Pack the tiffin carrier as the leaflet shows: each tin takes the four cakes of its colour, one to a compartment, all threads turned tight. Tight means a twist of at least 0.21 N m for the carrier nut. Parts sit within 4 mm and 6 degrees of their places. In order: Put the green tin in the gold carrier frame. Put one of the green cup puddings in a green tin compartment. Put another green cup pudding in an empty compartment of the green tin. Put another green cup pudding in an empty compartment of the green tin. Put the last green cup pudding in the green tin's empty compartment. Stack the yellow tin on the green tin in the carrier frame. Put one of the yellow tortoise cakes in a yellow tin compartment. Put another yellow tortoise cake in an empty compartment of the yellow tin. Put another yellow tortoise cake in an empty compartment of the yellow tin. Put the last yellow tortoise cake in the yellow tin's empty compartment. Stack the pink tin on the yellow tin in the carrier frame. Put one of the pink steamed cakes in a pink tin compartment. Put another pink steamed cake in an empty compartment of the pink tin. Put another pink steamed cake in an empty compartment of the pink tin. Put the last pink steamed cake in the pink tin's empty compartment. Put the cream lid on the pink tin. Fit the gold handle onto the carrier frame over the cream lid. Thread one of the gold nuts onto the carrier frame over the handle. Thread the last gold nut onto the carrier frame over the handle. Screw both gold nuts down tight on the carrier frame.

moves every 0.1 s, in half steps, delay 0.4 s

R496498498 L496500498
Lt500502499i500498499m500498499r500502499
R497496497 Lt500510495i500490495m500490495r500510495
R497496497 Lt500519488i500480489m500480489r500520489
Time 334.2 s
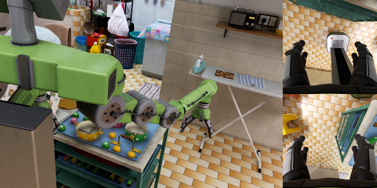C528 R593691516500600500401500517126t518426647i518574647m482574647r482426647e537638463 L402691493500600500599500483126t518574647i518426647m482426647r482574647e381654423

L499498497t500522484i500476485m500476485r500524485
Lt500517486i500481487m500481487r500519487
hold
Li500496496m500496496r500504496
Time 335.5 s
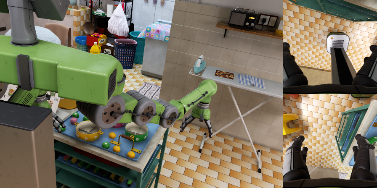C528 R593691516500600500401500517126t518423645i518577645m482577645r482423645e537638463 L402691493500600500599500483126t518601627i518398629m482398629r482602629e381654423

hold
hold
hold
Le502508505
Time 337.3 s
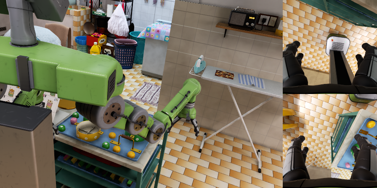C528 R574691514501600501400501505126t518427646i518571646m482571646r482429646e525657460 L394705498500600500600500494126t518586638i518420642m482420642r482580642e382666426

R409498488499484502500t500510500i500488500m500488500r500512500 L425508541501468498500
R390498486499482502500t500509500i500488500m500488500r500512500 L406508548501460498500
R378498483497480503500t500509500i500488500m500488500r500512500 L394510547502454501500
R370496482497478503500t500509500i500488500m500488500r500512500e426474454 L386512541501450503500e478536560
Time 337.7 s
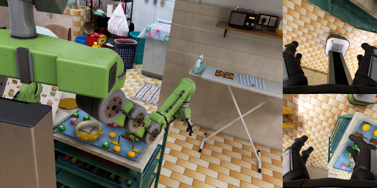C528 R567691513501600500400501501105t518435647i518556647m482556647r482444647e520657458 L389708501500600499600500503126t518587638i518412638m482412638r482588638e382665427

R369494479493478506500t500510500i500488500m500488500r500512500e431458454 L383512533502450501500e472548560
R378490479489478506500t500510500i500488500m500488500r500512500e440436458 L377510526502448501500e466528553
R362486476486476507500t500510500i500495500m500495500r500505500e434420451 L378512514501450503500e463508540
R391484474481482509500t500512500i500495500m500495500r500505500e452376455 L380514499501452503500e462506531
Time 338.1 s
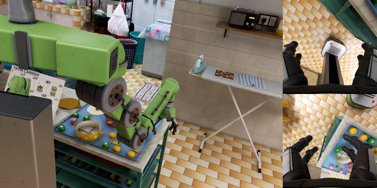C528 R546692511502600503401503488078t518448647i518542647m482542647r482458647e505660450 L371710511501600499595500530126t518588638i518412638m482412638r482588638e381661436

R418478479479488513500t500512500e467368470 L380514489501452503500e457504527
R421482476477488512500t500503499i500494499m500494499r500506499e469368471 L384516481501452503500e455504522
Rt500513496i500478493m500478493r500522493e471368472 L383516477501452503500e453504518
Rt500502500i500499500m500499500r500501500e476366476 L391516474499456502500e453502517
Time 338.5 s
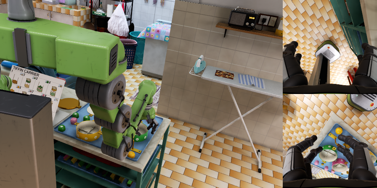C528 R524694510506599509404508475052t518461647i518529647m482529647r482471647e493667441 L346713517501600500578499563126t518588638i518412638m482412638r482588638e374667447

Rt500511498i500491497m500491497r500510497e478364480 L405514473499462502500e457502514
R443478479t500498502i500511503m500511503r500489503e477364477 L428510479501472503500e465502509
Re477364477 L454506484501482503500e478506506
Re477364477 L478502490499490502500e488508503
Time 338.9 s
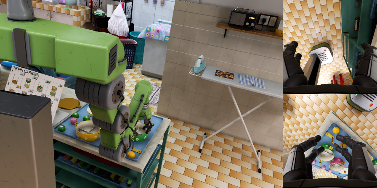C528 R520694509505599510404507473032t518472646i518520645m482520645r482480645e492667439 L320717514501600500551499586126t518588638i518412638m482412638r482588638e364667452

Re477364477 L493498495e494510504
Re477364477 Le498512504
R443478479e477364477 Le499512502
Re477364477 Le499512502
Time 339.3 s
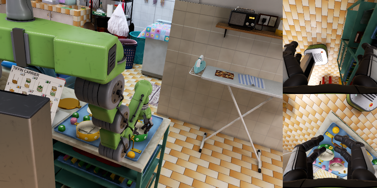C528 R520694509505599510404507473030t518476646i518522646m482522646r482478646e492667440 L304720510501600500531499595126t518588638i518412638m482412638r482588638e357666454

Re477364477 Le499512502
Re477364477 Le499512502
R501498498500500500500
hold
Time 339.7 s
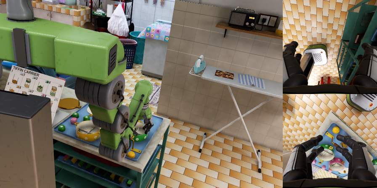C528 R520694509505599510404507473035t518474647i518525646m482525646r482475646e492667440 L303720509500600500529500596126t518588638i518412638m482412638r482588638e356666454

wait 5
R502500496
R501502498
R502504501
R501506503
R501506503497500501500
R500506504497498501500
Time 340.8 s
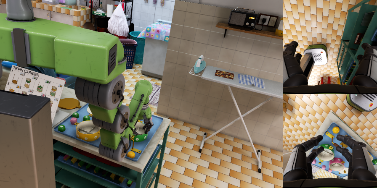C528 R520694509505599510404507473035t518474647i518525646m482525646r482474646e492667440 L303720509500600500529500596126t518588638i518412638m482412638r482588638e356665454

R500506504497498501500
R500506504
R500504504497500501500
R498502504
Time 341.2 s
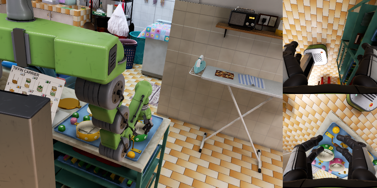C528 R520695510504599509404507472035t518474647i518525646m482525646r482474646e492667440 L303720509500600500529500596126t518588638i518412638m482412638r482588638e356665454

R497498503497498501500e501486507
R496494500497498501500e500478504
R496490500497498501500e499470502
R495488498497498503500e497460497
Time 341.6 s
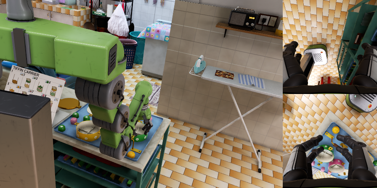C528 R520697512504600507404505472035t518474647i518525646m482525646r482474646e492666442 L303720509500600500529500596126t518588638i518412638m482412638r482588638e356665454

R493482495e495446491
R492476492495500502500e494432489
R490470489492500503500e492414488
R487462485489498504500e491396485
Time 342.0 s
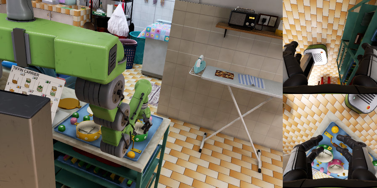C528 R519696513503600505405504470035t518474647i518525646m482525646r482474646e492666444 L303720509500600500529500596126t518588638i518412638m482412638r482588638e356665454

R484450482487498505500e491392485
R479438478e490396487
R475428473e490390487
R471416467e488378482
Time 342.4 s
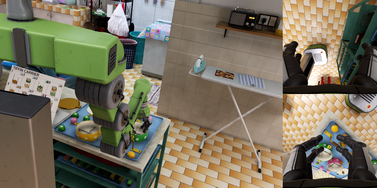C528 R518695513503600507405505470035t518474647i518525646m482525646r482474646e492666443 L303720509500600500529500596126t518588638i518412638m482412638r482588638e356665454

R468406464486498507500e486366478
R463398460e483356473
R462390457484498506500e482348470
R459386454
R458382451
R458380451
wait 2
L501496498
L501494498
hold
Le500490500
Le503486499
L502498496e503478499
Le503470497
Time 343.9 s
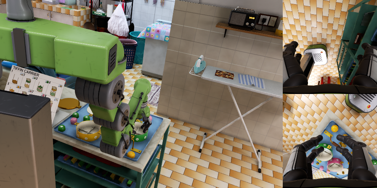C528 R518695513503600507405505470035t518474647i518525646m482525646r482474646e492666443 L303719509500600500529500596126t518588638i518412638m482412638r482588638e356665454

Le503460497
Le503450497
Le503438497
Le503426497
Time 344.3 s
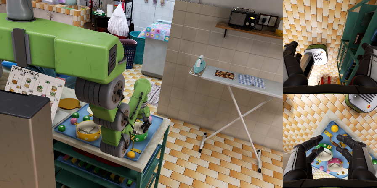C528 R518695513503600507405505470035t518474647i518525646m482525646r482474646e492666443 L303719509501600500529500596126t518588638i518412638m482412638r482588638e356665454

Le503412497
Le503396497
Le503386497
Le503384497
Le503384497
Le503384497
Le503384497
Le503384497
Le503384497
Le503384497
Le503384497
Le503482499
Le503476497
R502498496500500500500 Le499500502
L501498498
L497502501500500500500
L493504501
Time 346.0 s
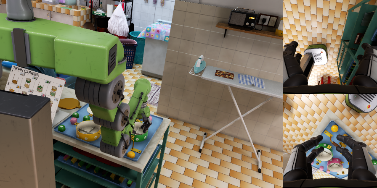C528 R518695513503600507405505470035t518474647i518525646m482525646r482474646e492666443 L303719509501600500529500596126t518588638i518412638m482412638r482588638e356665454

L491506500
L491506500
L491504500e493482506
L491500500e496472505
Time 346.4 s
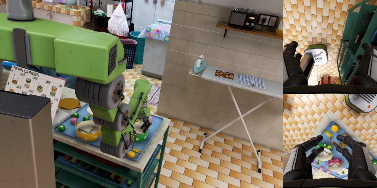C528 R518695513503600507405505470035t518474647i518525646m482525646r482474646e492666443 L302720509501600500530500596126t518588638i518412638m482412638r482588638e356665455

L495500498e497466503
L497496497e499466502
L498492495e500468500
L500490496e501470498
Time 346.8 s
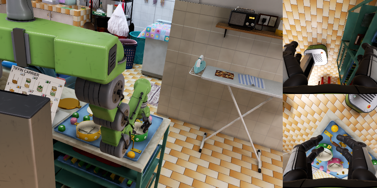C528 R518695513503600507405505470035t518474647i518525646m482525646r482474646e492666443 L300721510501600499530500596126t518588638i518412638m482412638r482588638e354663456

L502490495e503472497
L502492495e503476497
L501494494e503482499
L502494496e503488499
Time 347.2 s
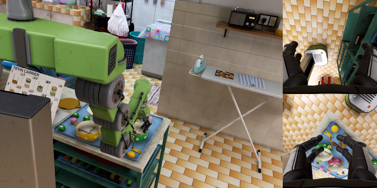C528 R518695513503600507405505470035t518474647i518525646m482525646r482474646e492666443 L299721510501600499529500596126t518588638i518412638m482412638r482588638e354656456

hold
hold
hold
hold
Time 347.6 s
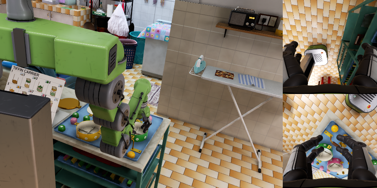C528 R518695513503600507405505470035t518474647i518525646m482525646r482474646e492666443 L299719509500600500529500596126t518588638i518412638m482412638r482588638e354651455

hold
hold
L502492496
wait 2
L502498496
hold
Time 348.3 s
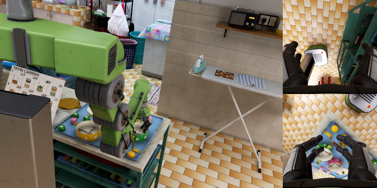C528 R518695513503600507405505470035t518474647i518525646m482525646r482474646e492666443 L299719509500600500530500596126t518588638i518412638m482412638r482588638e354651455

hold
B499497502
B498493507
B497487512
B496481516
B495476521
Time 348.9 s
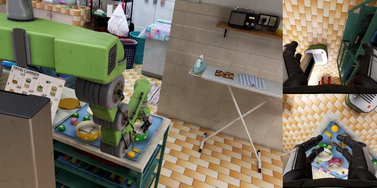C528 R518695513503600507405505470035t518474647i518525646m482525646r482474646e492666443 L299718509501600500530500596126t518588638i518412638m482412638r482588638e354650455

B494471526
B494466530
B493461534
B492456538
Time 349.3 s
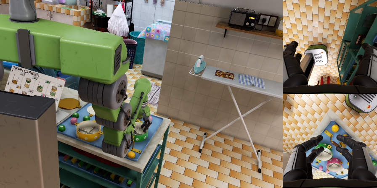C528 R519695514503600507406505467035t518474647i518525646m482525646r482474646e495666443 L300719503501600499527500596126t518588638i518412638m482412638r482588638e358650451

B491452542
B490448545
L503496497501500503500 B490445548
B490441552
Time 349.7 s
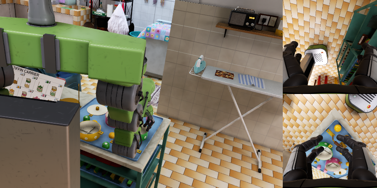C528 R522695516502600507409505459035t518474647i518525646m482525646r482474646e505666444 L306718486501600500518500598126t518588638i518412638m482412638r482588638e367650439

R503500499 B489438555
B488435557
B488432559
B489430560
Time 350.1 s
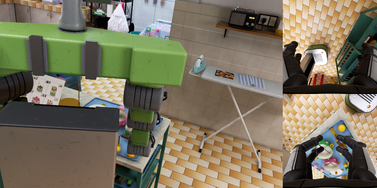C528 R527695521502600508415505447035t518474647i518525646m482525646r482474646e519666447 L316718462500600500505500600126t518588638i518412638m482412638r482588638e383651424

L504496500 B488429561
B488428563
B488427564
B488427564
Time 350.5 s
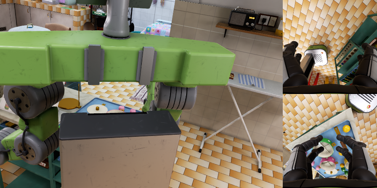C528 R532695527500600508425505434035t518474647i518525646m482525646r482474646e537666453 L334719434500600500488500599126t518588638i518412638m482412638r482588638e407651407

B488427564
B488428564
B488428563
B488430561
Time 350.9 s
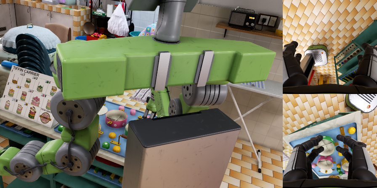C528 R536695535499600508439505421035t518474647i518525646m482525646r482474646e555666463 L359718407500600500470500595126t518588638i518412638m482412638r482588638e435651394

B489431559
B489434558
B489437556
B489440553
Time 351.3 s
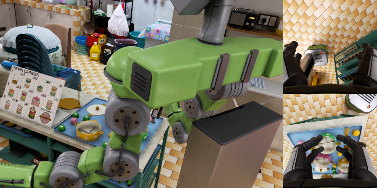C528 R539695544497600507455505411035t518474647i518525646m482525646r482474646e570666477 L389718384500600500452500588126t518588638i518412638m482412638r482588638e466651386

B490442550
B490446547
B491450544
B491455540
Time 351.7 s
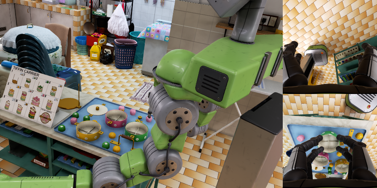C528 R540695552496600506471505404035t518474647i518525646m482525646r482474646e582666491 L420718369500600500438500578126t518588638i518412638m482412638r482588638e495651384

B492459536
B493464531
B494469527
B495474523
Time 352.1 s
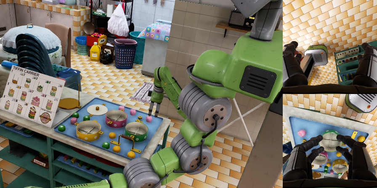C528 R539695559495600506485505401035t518474647i518525646m482525646r482474646e590666505 L447718361500600500427500569126t518588638i518412638m482412638r482588638e519651386

B496479519
B497485514
B498490509
hold
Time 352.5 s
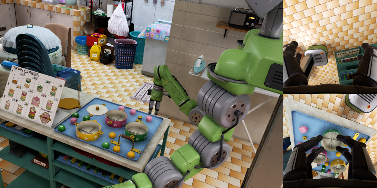C528 R539695564495600505495505400035t518474647i518525646m482525646r482474646e594666515 L466718358500600500421500561126t518588638i518412638m482412638r482588638e536651390

B499496501
B499493501
B500486503
B500479504
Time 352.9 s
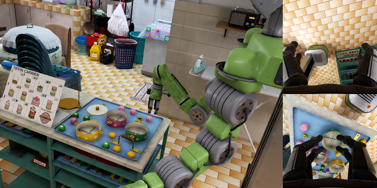C528 R538695566494600505499505400035t518474647i518525646m482525646r482474646e596666519 L474718357500600500418500558126t518588638i518412638m482412638r482588638e543651392

B500472505
B499467506
B499461507
B500456508
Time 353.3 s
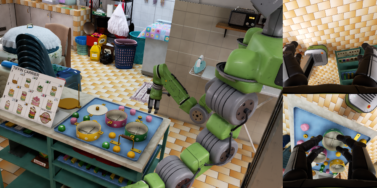C528 R538695567495600506500506400035t518474647i518525646m482525646r482474646e597666522 L476719357500600500418500557126t518588638i518412638m482412638r482588638e544651394

B500451509
B500447510
B499442511
B499439511
